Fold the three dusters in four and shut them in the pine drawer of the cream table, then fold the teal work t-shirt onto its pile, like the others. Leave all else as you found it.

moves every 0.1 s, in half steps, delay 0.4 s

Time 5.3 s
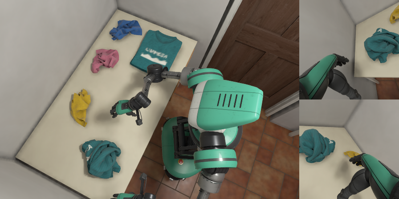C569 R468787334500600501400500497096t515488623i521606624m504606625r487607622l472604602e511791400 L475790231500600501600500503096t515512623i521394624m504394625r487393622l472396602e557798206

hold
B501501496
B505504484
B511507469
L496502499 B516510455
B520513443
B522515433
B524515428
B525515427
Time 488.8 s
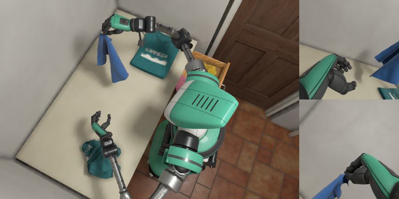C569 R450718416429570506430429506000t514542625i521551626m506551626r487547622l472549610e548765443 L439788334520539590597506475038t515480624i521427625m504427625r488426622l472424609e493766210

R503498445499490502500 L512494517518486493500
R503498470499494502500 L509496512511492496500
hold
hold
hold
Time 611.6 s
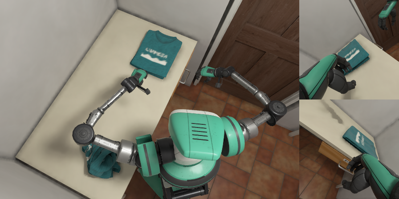C569 R592831411495600502411494545034t515522624i521571625m504572625r488572622l472574609e668774336 L492801394507599515457517411032t515477624i521430626m504430625r487429621l472427609e427750298

R482426467498504496500
R486440475497504498500
R490460483
R494482491498500499500
hold
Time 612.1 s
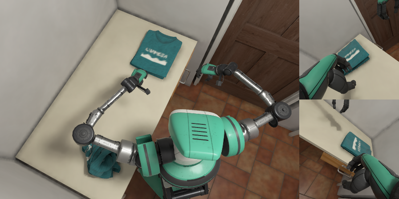C569 R588811403498600501413498549034t515522624i521571625m504572625r488572622l472574609e670769333 L492801394507599515457517411032t515477624i521430626m504430625r487429621l472427609e427750298

hold
R500498500
B500499504
B502496512
B504493523
B505491533
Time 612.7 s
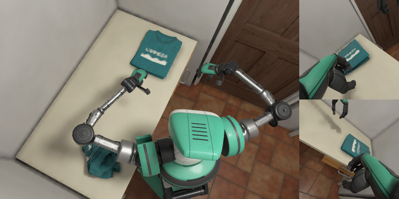C569 R586802399500600500414500551034t515522624i521571625m504572625r488572622l472574609e670768333 L492801394507599515457517411032t515477624i521430626m504430625r487429621l472427609e427750298

B507489543
B509486553
B510483561
B510482567
B512481573
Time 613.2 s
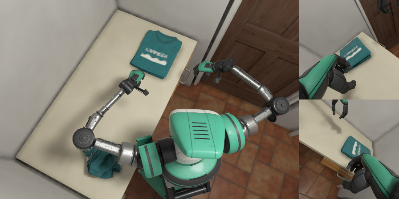C569 R581802403500600500411500545034t515522624i521571625m504572625r488572622l472574609e668768343 L487801392506599516463517409032t515477624i521430626m504430625r487429621l472427609e428750292

B513479578
B513478581
B513478582
B514479581
B514479580
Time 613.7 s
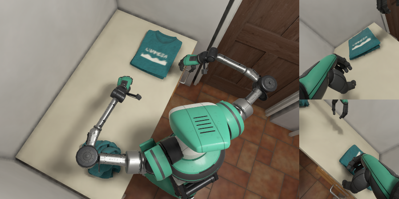C569 R558802413500600499403500524034t515522624i521571625m504572625r488572622l472574609e656768375 L470801381502599517485517403032t515477624i521430626m504430625r487429621l472427609e435750271

B513479577
B512480572
B511483566
B509485560
B508486551
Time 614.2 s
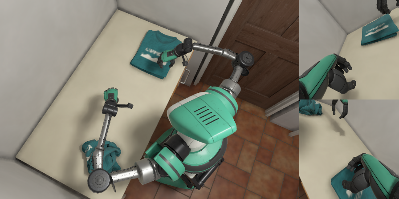C569 R529802419500600499400500497034t515522624i521571625m504572625r488572622l472574609e631768411 L453801364498599517511517402032t515477624i521430626m504430625r487429621l472427609e450750246

B507488542
B505491532
B503494522
B501497511
hold
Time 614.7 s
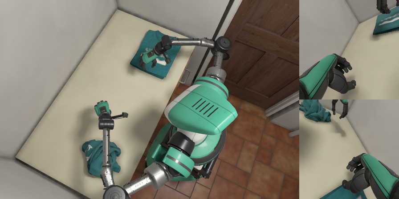C569 R502802417500600499404500472034t515522624i521571625m504572625r488572622l472574609e605768434 L441801345494599516535517408032t515477624i521430626m504430625r487429621l472427609e467750231

hold
hold
hold
L494494481498492499500t500504500i500496500m500496500r500496500l500496500
L488490456498484499500t500506500i500494500m500493500r500494500l500494500
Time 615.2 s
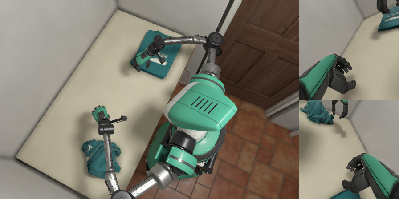C569 R493802415500600500407500464034t515522624i521571625m504572625r488572622l472574609e596768439 L438801338493599515543517411032t515477624i521430626m504430625r487429621l472427609e473750227

L480486430498476499500
L476484412497470498500
L475486404495466496500
L476490402494466495500
L477494403494466495500
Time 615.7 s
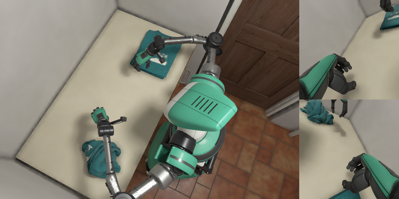C569 R493802415500600499407500464034t515522624i521571625m504572625r488572622l472574609e596768439 L438800335492599514547516413037t515479624i521427626m504428625r487427621l472424609e475751224

L477496403495466496500
L480498403495466496500
L480500403494468495500
L481504401494470495500
L483512402495472494500
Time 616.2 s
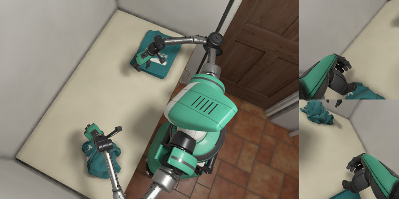C569 R493802415500600499407500464034t515522624i521571625m504572625r488572622l472574609e596768439 L431797309492599509572512431045t515483624i521424626m504423625r487423621l472421609e487759211

L486518402494474491500e543542482
L489522404494474491500
L492520424496480495500
L495518444495484496500
L497508470
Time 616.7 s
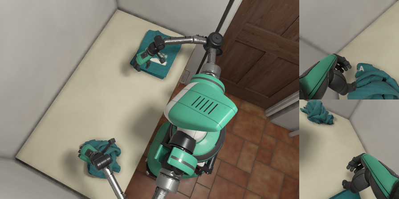C569 R493802415500600499407500464034t515522624i521571625m504572625r488572622l472574609e596768439 L426798283495600503589506454045t515483624i521424626m504423625r487423621l472421609e499769202

hold
hold
L500500500500500500500
Lt500502500i500498500m500498500r500497500l500498500
L497506500t500503500i500497500l500497500
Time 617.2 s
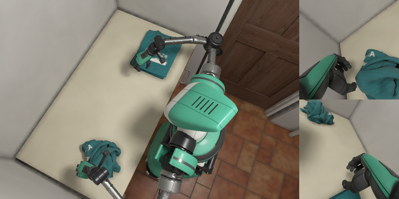C569 R493802415500600500407500464034t515522624i521571625m504572625r488572622l472574609e596768439 L424803265500600500595500469045t515483624i521424626m504423625r487423621l472421609e506776200

L493514500m500498500
L488526499
L487534498
L488536496
L490536497
L493536500
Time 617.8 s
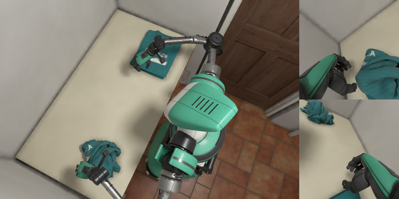C569 R493802415500600500407500464034t515522624i521571625m504572625r488572622l472574609e596768439 L424805265500600500595500469049t515485624i521421626m504421625r487420621l472418609e506776200

L497538500
L500538500
L500538500
L500538500
L500538500
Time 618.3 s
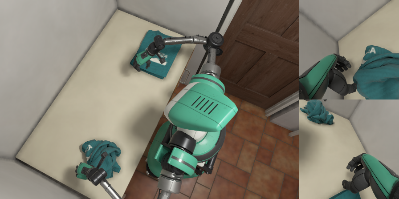C569 R493802415500600500407500464034t515522624i521571625m504572625r488572622l472574609e596768439 L421813264500600500595500469050t515486624i521421626m504421625r487420621l472418609e506775200

L500530500
L500520500
L503510500
L503504500
hold
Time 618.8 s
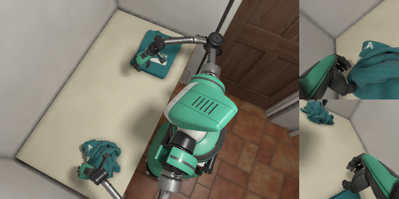C569 R493802415500600500407500464034t515522624i521571625m504572625r488572622l472574609e596768439 L420825264500600500595500469050t515486624i521421626m504421625r487420621l472418609e507775200

hold
L500502500t500494500i500505500m500505500r500505500l500506500
L500504500501500498500
L500506500i500505500m500505500r500505500l500506500
L500506500t500496500i500506500m500505500r500505500l500506500
L500506500t500496500i500506500m500505500r500505500l500506500
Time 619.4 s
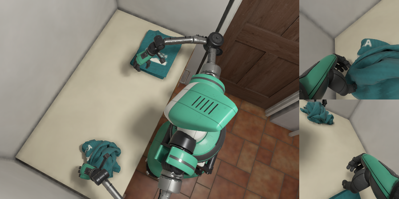C569 R493802415500600500407500464034t515522624i521571625m504572625r488572622l472574609e596768439 L421828264500600500595500469050t515486624i521421626m504421625r487420621l472418609e507775199

L500504500t500496500i500506500m500505500r500505500l500506500
L500504500t500496500i500506500m500505500r500505500l500505500
L500504500t500496500i500506500m500505500r500505500l500505500
L500504500t500496500i500506500m500505500r500505500l501505500
Lt500495500i500506500m500505500r500505500l501505500
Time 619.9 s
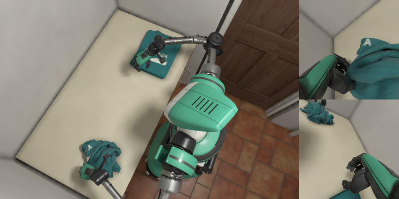C569 R493802415500600500407500464034t515522624i521571625m504572625r488572622l472574609e596768439 L421829264501600500595499469034t515478624i521430626m504429625r487429621l472429609e507775200

Lt500495500i500506500m500505500r500505500l500505500
Lt500495500i500506500m500505500r500505500l500505500
Lt500495500i500507500m500505500r500505500l500505500
Lt500494500i500507500m500505500r500505500l500505500
Lt500494500i500508499m500505500r500505500l500505500
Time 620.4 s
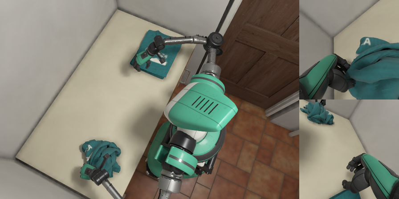C569 R493802415500600500407500464034t515522624i521571625m504572625r488572622l472574609e596768439 L421830264501600500595499469020t515473625i521439626m504437625r487437622l473437609e506775200

Lt500493500i500507498m500506500r500505500l500505500
Lt500492499m500506499r500505500l500505500
Lt500495498i499503499m500506499r500505500l500505500
Lt501486497i499506498m500503499r500505500
Lt502472490i498514494m501506496
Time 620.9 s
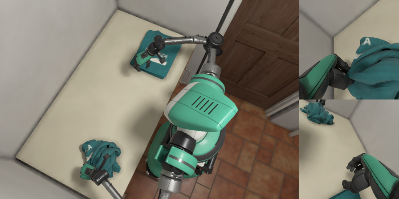C569 R493802415500600500407500464034t515522624i521571625m504572625r488572622l472574609e596768439 L421830264501600500595500469006t515467625i522447626m504445626r487445622l472445609e506775200

Lt504459481i497520490m501509494
Lt505456478i497524488m501511494
hold
Lt505458478
Lt505458478
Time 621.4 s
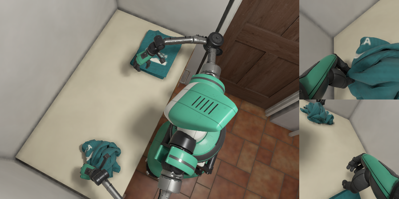C569 R493802415500600500407500464034t515522624i521571625m504572625r488572622l472574609e596768439 L421830264501600500595500469003t515467626i521450626m504449626r487451622l472451609e506775200

L500498500
L502490501
L502478501502502501500
L500466503500502503500
L500456503500502503500
L500450503500502503500
L503448502502502501500
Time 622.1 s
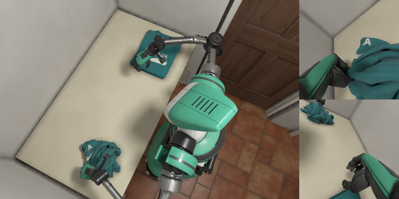C569 R493802415500600500407500464034t515522624i521571625m504572625r488572622l472574609e596768439 L421830264501600500595500469001t515464626i521448626m504448626r487452622l472451609e507775200

L503450502502502501500
L503450502500502503500
L500448503500502503500
L500448503
L500450503500504500500
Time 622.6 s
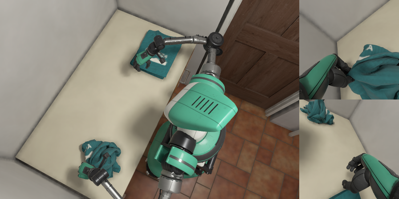C569 R493802415500600500407500464034t515522624i521571625m504572625r488572622l472574609e596768439 L421817265498600501594502467001t515464626i521448626m504448626r487452622l472451609e508775199

L502452501500504503500
L502458501
L502468501
L500482503
hold
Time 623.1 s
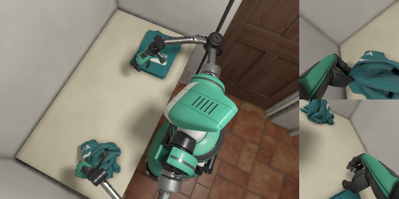C569 R493802415500600500407500464034t515522624i521571625m504572625r488572622l472574609e596768439 L421805266496600502594504465001t515464626i521448626m504448626r487452622l472451609e507774199

L500500500
hold
hold
hold
L502480507502502504500
L505460514504504508500
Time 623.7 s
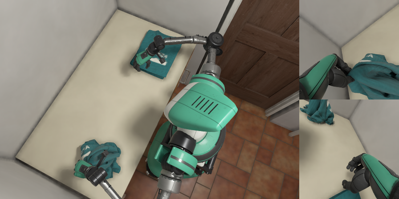C569 R493802415500600500407500464034t515522624i521571625m504572625r488572622l472574609e596768439 L421798266495600502593505464001t515464626i521448626m504448626r487452622l472451609e506773200

L506436522506506512500
L507420528506508515500i497526487e490500503
L509412532508510516500
L509414534508510516500
L508414536510508517500
L508414536510508517500
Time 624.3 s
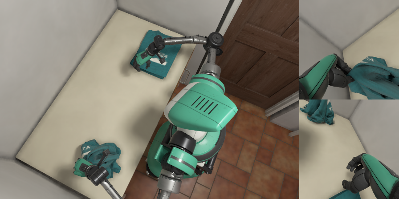C569 R493802415500600500407500464034t515522624i521571625m504572625r488572622l472574609e596768439 L422791269490599505592511462001t515464626i521448626m504448626r487452622l472451609e505772200

L508416536508508516500
L508418539508508516500
L507418540510508517500
L509418542510510517500
L509420542510510517500
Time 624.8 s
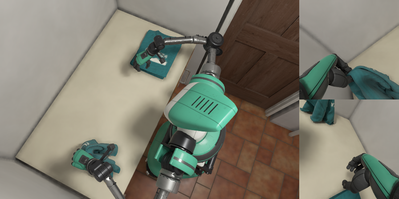C569 R493802415500600500407500464034t515522624i521571625m504572625r488572622l472574609e596768439 L424768278475596513585528456001t516464626i522448626m504448626r487452622l472451609e501769201

L508422543511508516500
L508422543512506514500
L508422546512506514500
L509422549511508516500
L509424549511508516500e484458521
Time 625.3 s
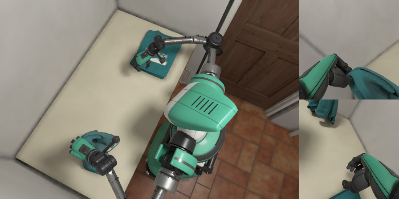C569 R493802415500600500407500464034t515522624i521571625m504572625r488572622l472574609e596768439 L425746289463590523576544453001t516464625i522448626m504448626r487452622l472451609e495761205

L507424550511508516500
L509424552512506517500
L508428553514506515500
L508428556512508514500
L508428556511508516500
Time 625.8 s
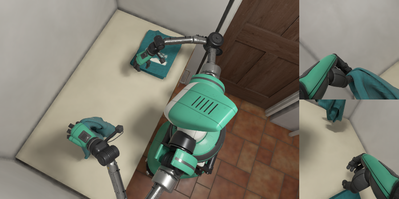C569 R493802415500600500407500464034t515522624i521571625m504572625r488572622l472574609e596768439 L427725302453582534567558453001t516464625i522448626m504448626r487452622l472451609e489751210

L508432556511508516500e489462532
L508444546510506513500
L506458532508504509500
L502478517
hold
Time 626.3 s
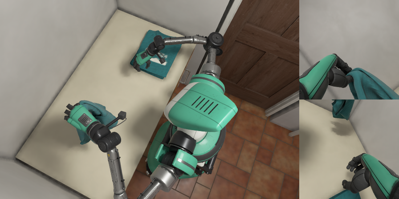C569 R493802415500600500407500464034t515522624i521571625m504572625r488572622l472574609e596768439 L428707316446572544556569455001t516464625i522448626m504448626r487452622l472451609e484740219

L498498499502500501500
hold
hold
hold
hold
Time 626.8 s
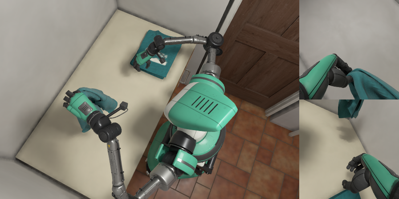C569 R493802415500600500407500464034t515522624i521571625m504572625r488572622l472574609e596768439 L429696325443565550549576457001t516464625i522448626m504448626r487452622l472451609e482735224

hold
hold
hold
hold
hold
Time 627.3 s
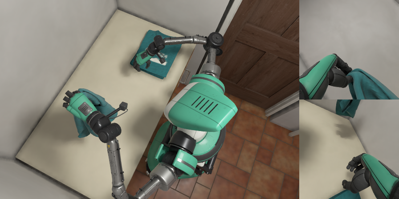C569 R493802415500600500407500464034t515522624i521571625m504572625r488572622l472574609e596768439 L429696325443564551549576458001t516464625i522448626m504448626r487452622l472451609e482735224

hold
hold
hold
hold
hold
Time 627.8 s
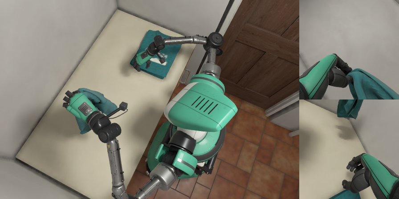C569 R493802415500600500407500464034t515522624i521571625m504572625r488572622l472574609e596768439 L429696325443564551549576458001t516464625i522448626m504448626r487452622l472451609e482735224

hold
hold
hold
hold
hold
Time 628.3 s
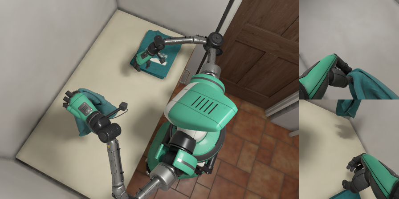C569 R493802415500600500407500464034t515522624i521571625m504572625r488572622l472574609e596768439 L429696325443564551549576458001t516464625i522448626m504448626r487452622l472451609e482735224

hold
hold
hold
hold
hold
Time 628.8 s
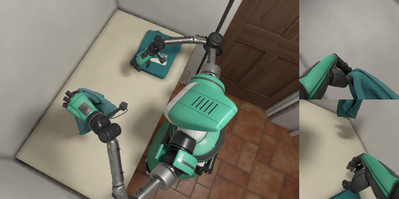C569 R493802415500600500407500464034t515522624i521571625m504572625r488572622l472574609e596768439 L429696325443564551549576458001t516464625i522448626m504448626r487452622l472451609e482735224

hold
hold
hold
hold
hold
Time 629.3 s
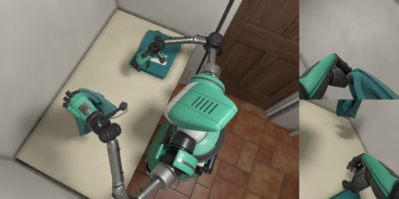C569 R493802415500600500407500464034t515522624i521571625m504572625r488572622l472574609e596768439 L429696325443564551549576458001t516464625i522448626m504448626r487452622l472451609e482735224

hold
hold
hold
hold
hold
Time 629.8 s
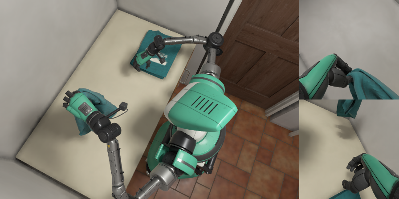C569 R493802415500600500407500464034t515522624i521571625m504572625r488572622l472574609e596768439 L429696325443564551549576458001t516464625i522448626m504448626r487452622l472451609e482735224

hold
hold
hold
hold
hold
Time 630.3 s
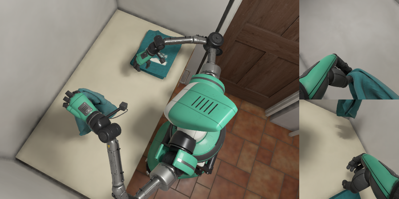C569 R493802415500600500407500464034t515522624i521571625m504572625r488572622l472574609e596768439 L429696325443564551549576458001t516464625i522448626m504448626r487452622l472451609e482735224

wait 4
R500498500t500498500i500501500m500501500r500501500l500502500
R497494498494504501500t500493500i500507500m500507500r500507500l500507500 L500498503
R492490497486508502500t500490500i500510500m500510500r500510500l501508500 L498498506
R488484496478512503500 L496500512
R485480494472516504500l500504500 L492500517
R483480492471518506500 L493498520
R484480491471520506500 L492498517
R484478491469520504500l500501500 L494498515500500503500
